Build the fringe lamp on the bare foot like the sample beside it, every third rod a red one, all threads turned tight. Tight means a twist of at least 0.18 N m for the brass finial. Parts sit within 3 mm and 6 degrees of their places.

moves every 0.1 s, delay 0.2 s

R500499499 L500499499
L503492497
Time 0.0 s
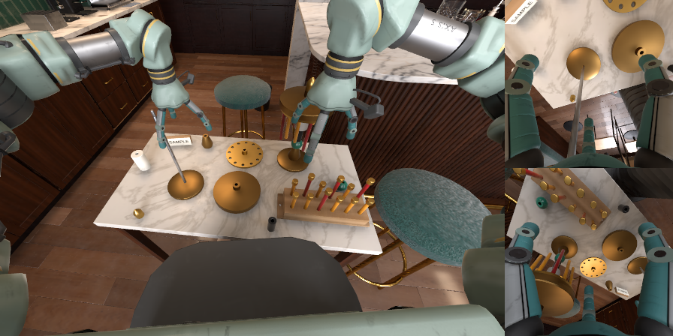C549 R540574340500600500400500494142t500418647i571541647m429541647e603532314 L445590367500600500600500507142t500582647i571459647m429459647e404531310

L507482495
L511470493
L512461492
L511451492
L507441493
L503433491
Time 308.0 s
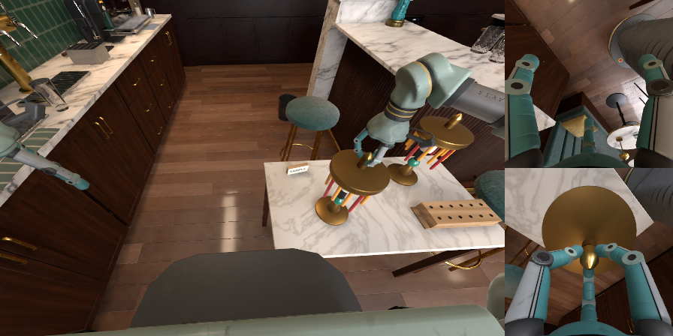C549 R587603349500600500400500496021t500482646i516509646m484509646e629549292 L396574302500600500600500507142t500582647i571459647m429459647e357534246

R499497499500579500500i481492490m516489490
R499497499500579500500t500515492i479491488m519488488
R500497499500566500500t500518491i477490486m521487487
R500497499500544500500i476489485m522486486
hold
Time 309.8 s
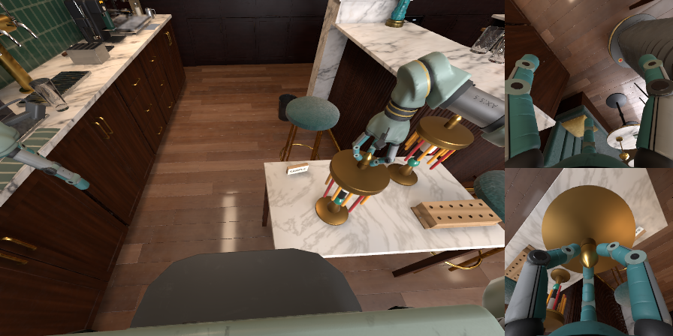C549 R587603350500600500462500592031t500476646i520511646m479511646e628555293 L396574302500600500600500507142t500582647i571459647m429459647e358534246

R500500499500488500500
R500500499500473500500
R500499499500455500500
R500499499500439500500
R500499499500430500500m500501500
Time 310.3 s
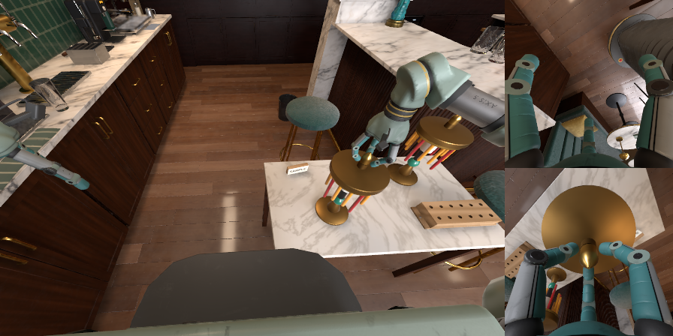C549 R587603350500600500448500585035t500475647i522513647m478512646e628554293 L396574302500600500600500507142t500582647i571459647m429459647e358534246

R500499499500426500500
R500499499500425500500
R500499499500424500500
R500499499500424500500
R500499498500424500500
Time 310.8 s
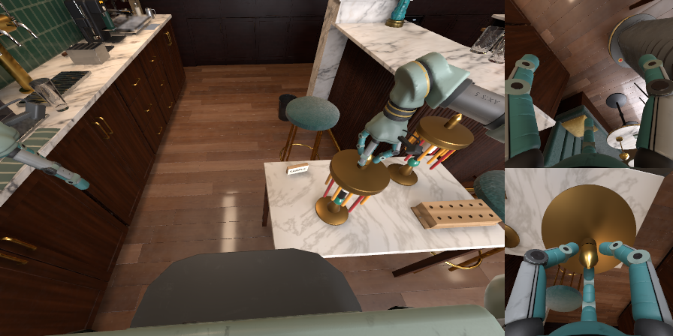C549 R587603350500600499400500510035t500475647i522513647m478513646e628550293 L396574302500600500600500507142t500582647i571459647m429459647e358534246

R500498498500424501500
R501498498500424501500
R501498499500424501500
R501499499500424500500e499488500
R500499499501424500500
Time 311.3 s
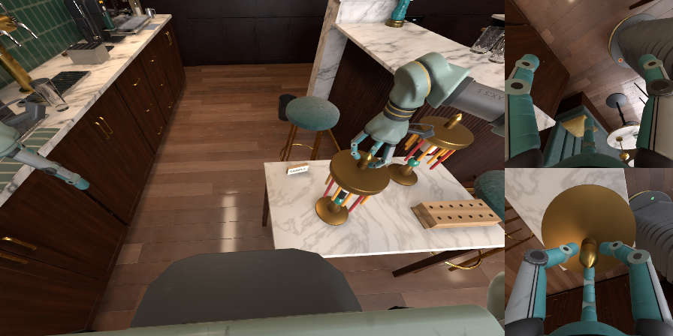C549 R587603350500600499439499421035t500475647i522513647m478513646e629546293 L396574302500600500600500507142t500582647i571459647m429459647e358534246

R500499499501424500500
R500499499500424500500
R500499499500424500500
R500499499500424500500
R500498499500425501500
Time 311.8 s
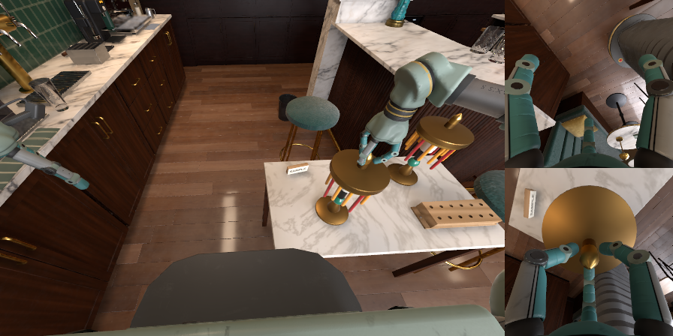C549 R587603350500600500535500406035t500475647i522513647m478513646e628542292 L396574302500600500600500507142t500582647i571459647m429459647e358534246

R500498499500425501500
R501499498500425500500
R500499499500424500500
R500499498500424500500
R500498499500424500500
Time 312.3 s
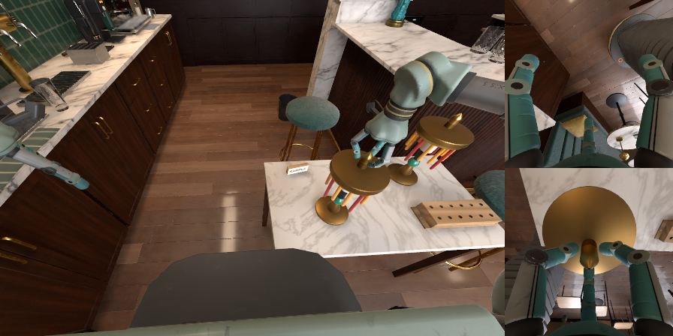C549 R587603350500600500598500479035t500475647i522513647m478513646e628540292 L396574302500600500600500507142t500582647i571459647m429459647e358534246

R500498499500424501500
R500499499500424500500
R500499499500424500500t500505500i495497500m504498500e497490502
R500499499500424500500
R500498499500436501500t500505500i495497500m504498500
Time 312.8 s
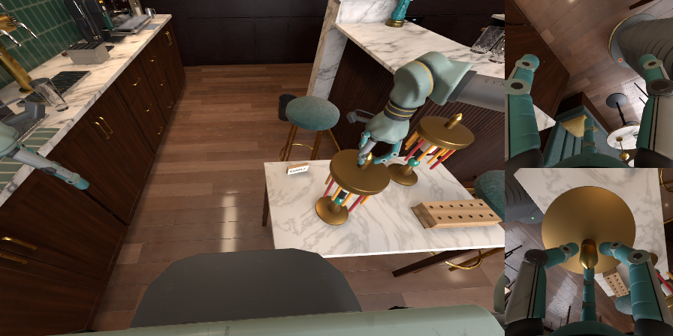C549 R587603350500600500570500572035t500475647i522513647m478513646e628537292 L396574302500600500600500507142t500582647i571459647m429459647e358534246

R501499499500457500500t500505500i495497500m504497500
Rt500500499i495497500m499500500
R501499499t500501499i498499499m501500499
R500499499500498500500t500509496i490494494m510495495
Rt500515494i484490490m517490491
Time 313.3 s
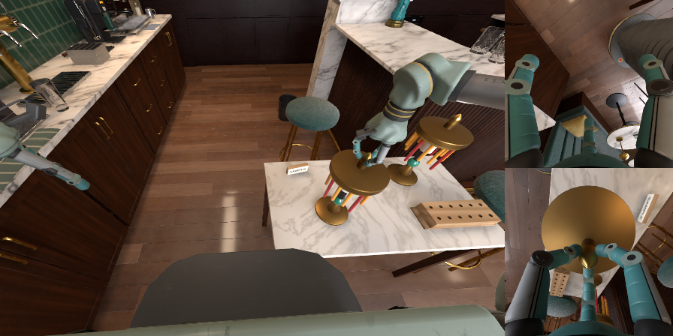C549 R587603350500600500510500599025t500479647i516509648m481510647e627535293 L396575302500600500600500507142t500582647i571459647m429459647e358534246

R501499498i485491492m515492493
R501498498500513500500t500514494i484490491m516490492
R501498499500535500500
R501498499500556500500i484489490
R501498499500570500500m514489492
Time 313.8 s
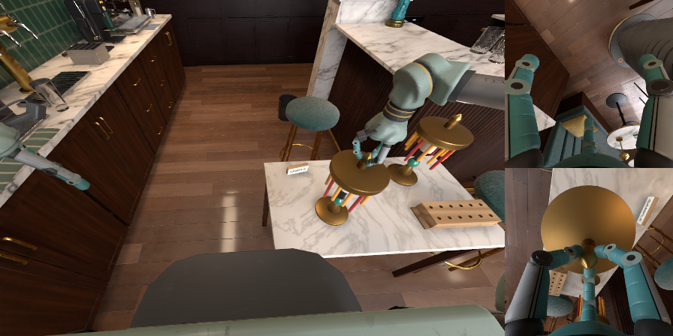C549 R587604350500600500514500599021t500481646i515509646m484510646e627536292 L396575302500600500600500507142t500582647i571459647m429459647e358534246

R502498499501576500500
R502498499500578500500
R502498499500578500500t500515493i482489489m515489491
R502498499500578500500t500517491i480488487m517487489
R502498499500578499500t500519491i478487486m519486488
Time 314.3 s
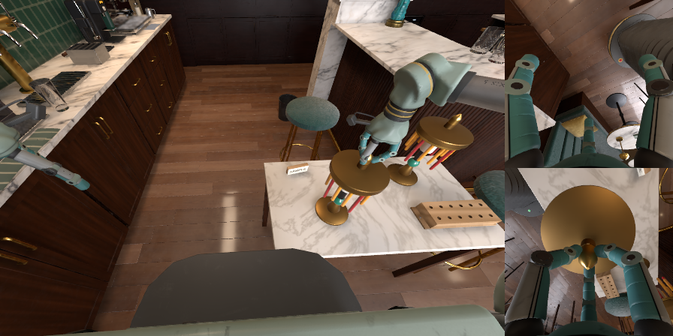C549 R588604350500600499587500549021t500481646i515508646m484510646e628539292 L396575302500600500600500507142t500582647i571459647m429459647e358534246

R502498498500579499500t500520490i477486485m521486487
R502498498500579499500i478486485e500505501
R501498498501579500500
R501498498501578500500
R501498497500578500500
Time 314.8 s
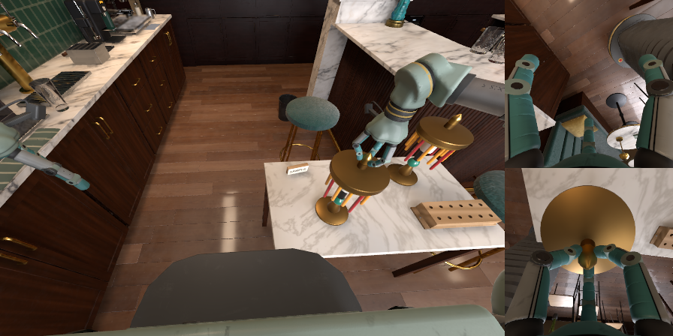C549 R588604350500600499586500449020t500481646i514508646m483509646e629542292 L396575302500600500600500507142t500582647i571459647m429459647e358534246

R501498497500578499500
R501498498500578499500
R501498498500579499500
R501498498500579500500i480485486m521485486
R500498498500579500500
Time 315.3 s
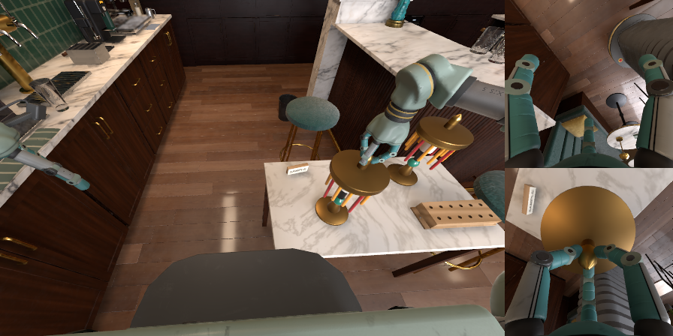C549 R588604349500600500500500400020t500481646i514509646m483509646e629545292 L396575302500600500600500507142t500582647i571459647m429459647e358534246

R500498498500578500500
R500498498500578500500
R500498498500578500500e498506503
R500498499500579500500
R500498499500579500500
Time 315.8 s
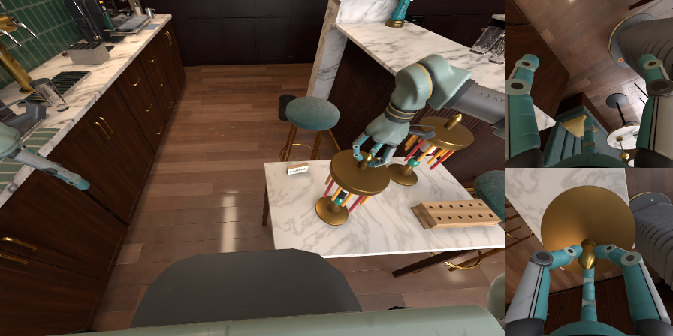C549 R588604349500600500414500450020t500481646i514509646m483509646e629549292 L396575302500600500600500507142t500582647i571459647m429459647e358534246

R500498499500579500500
R500497499500578500500
R501497499500578500500
R501498499500578500500i480484485m521484486
R501497499500566500500
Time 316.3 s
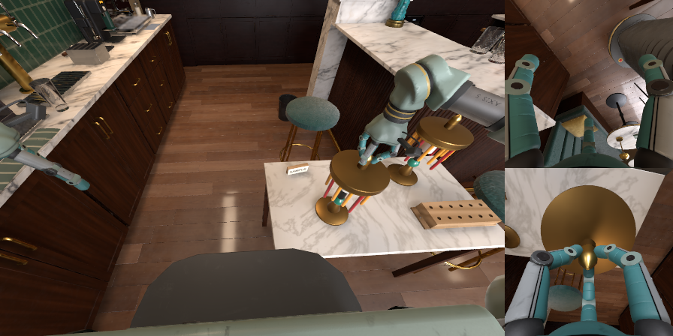C549 R587604349500600500413500549020t500481646i514509646m484509646e629552292 L396575302500600500600500507142t500582647i571459647m429459647e358534245

R501497499500544501500
hold
hold
hold
R501497498500501500500
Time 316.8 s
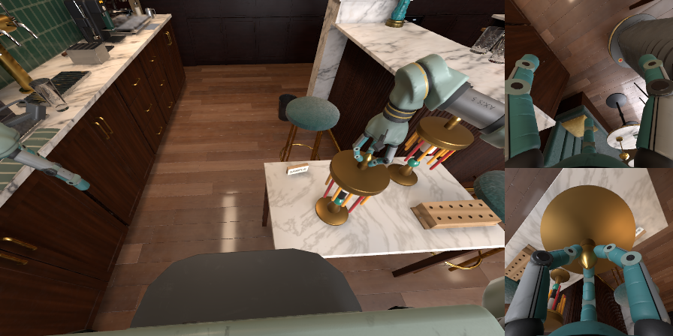C549 R587604350500600500464500593020t500481646i515508646m484509646e628555293 L396575302500600500600500507142t500582647i571459647m429459647e358534245

hold
hold
Ri480484485m519483486
Rt500510496i489491494m510491494
R500497498500499500500t500501500i499500500m501500500
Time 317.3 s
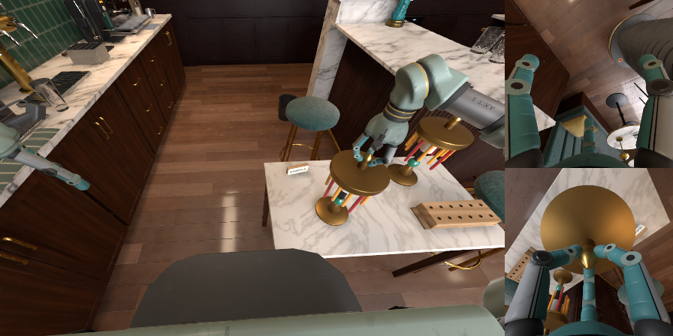C549 R587604350500600500466500594021t500481647i515508646m484510646e628555293 L396575302500600500600500507142t500582647i571459647m429459647e358534245

Rt500499500i501501500m499501500
R500498498t500497500i502501500m498501500
Rt500496499i503501499m497501499
Rt500496499i505502499m496501499
Rt500497500i505502499m496501500
Rm498501501
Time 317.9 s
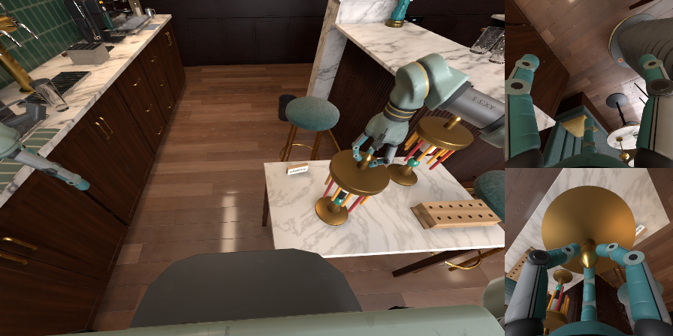C549 R587604350500600500465500594030t500476646i519511646m480512646e628555293 L396575302500600500600500507142t500582647i571459647m429459647e358534246

R501499499500496500500
R501500498500488500500
R502500498500473500500i500500501
R501500498500455500500
R501499498500440500500
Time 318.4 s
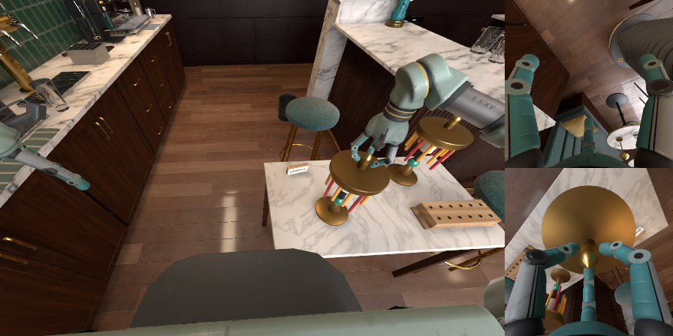C549 R587604350500600500456500590035t500475647i522513646m478513647e628555293 L396575302500600500600500507142t500582647i571459647m429459647e358534246

R500499499500431500500
R500499499500428500500
R500499499500427500500
R501499499500426501500
R501499499500426501500
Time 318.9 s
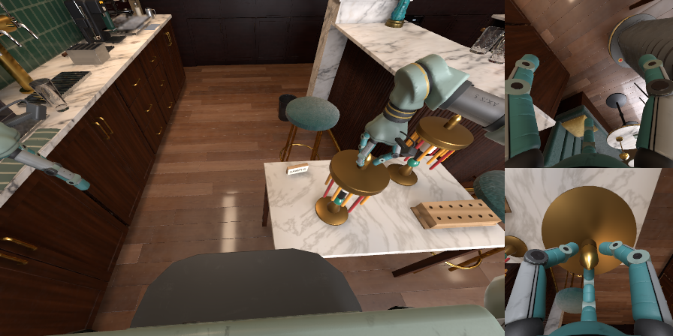C549 R587604350500600500403500525035t500474647i522513647m478513647e629551293 L396575302500600500600500507142t500582647i571459647m429459647e358534246

R501498499500426501500
R500498499501426500500
R500498498501425500500
R500499498501425500500e499488500
R500499498500425500500
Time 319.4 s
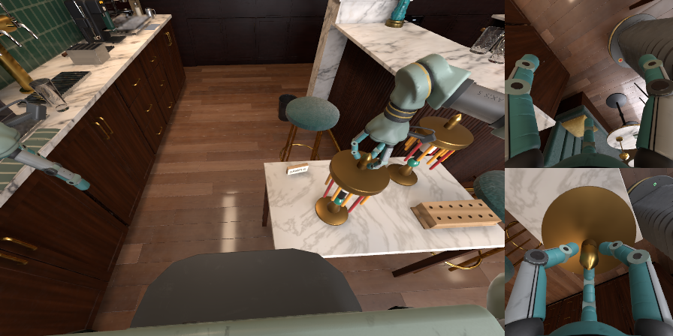C549 R588604350500600500426500433035t500474647i522512647m478513647e629548292 L396575302500600500600500507142t500582647i571459647m429459647e358534246

R500499499500426500500
R500498499500426500500
R500498499500426500500
R500499499500426500500
R500499499500426500500
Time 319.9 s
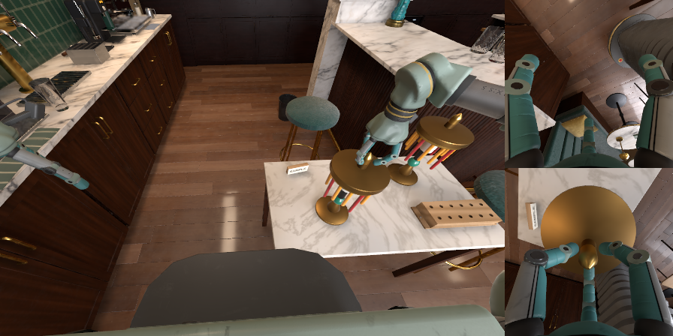C549 R588603350500600500516500401035t500474647i522512647m478513647e629543292 L396574302500600500600500507142t500582647i571459647m429459647e358534246

R500499499500426500500
R500498499500425501500
R501499499500425500500
R500498499500426501500
R500499498500426500500t500505500i495497500m504497500
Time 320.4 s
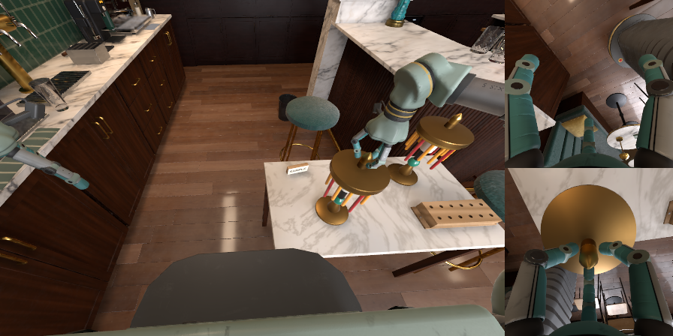C549 R587603350500600500591500459035t500474647i522512647m478513647e628540292 L396574302500600500600500507142t500582647i571459647m429459647e358534246

R500499498500426500500
R500499499500437500500t500505500i495497500m505497500
R500499499500458500500t500505500i494497500m505497500
Rt500505500i499499499m505497500
Rt500503498i495496497m505498498
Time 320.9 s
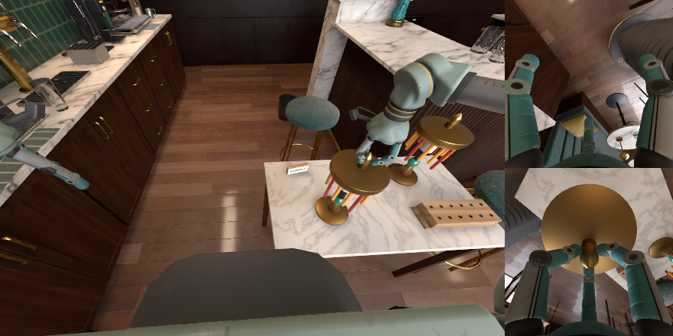C549 R587603350500600500589500545024t500480647i517511648m482510647e628538292 L396574302500600500600500507142t500582647i571459647m429459647e358534246

Rt500510495i486490492m514493493
Rt500514493i481487489m518490489
hold
R500498498500512500500i483488490
R500498498500532500500
R500498498500552500500e499501502
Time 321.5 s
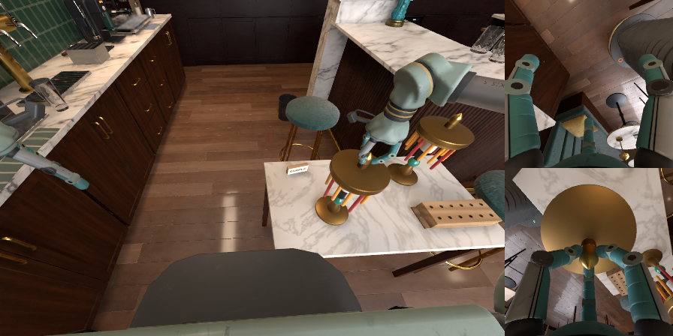C549 R587603350500600500586500551021t500481646i515510647m484509646e628538292 L396574302500600500600500507142t500582647i571459647m429459647e358534246

R499498498500565500500
R499498498500570500500
R499498498501572500500m515490491
R499498498500573500500
R499498499500573500500
